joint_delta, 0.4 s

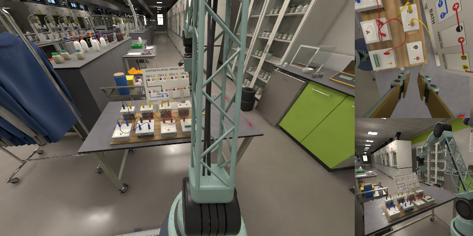R joints 52 24 101 -8 56 -75, 431 -583 241, -10 -5 -99, 45 -89 0, 26. Torso joints 25. Base. Camera 31 142 645, 46 -62 -63, -80 -60 0

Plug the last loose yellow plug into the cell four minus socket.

R495541485368513582500 B500500500
